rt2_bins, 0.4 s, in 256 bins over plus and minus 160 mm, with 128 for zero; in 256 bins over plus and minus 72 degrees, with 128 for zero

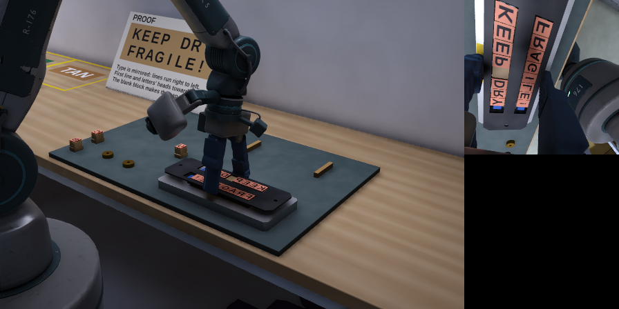R 402 -105 54, -21 0 -98, -98 -4 21, 81. Base. Camera -260 -699 523, 70 58 -41, 64 -77 1

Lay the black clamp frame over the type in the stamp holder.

0 128 128 124 128 124 128 52 128 128 128
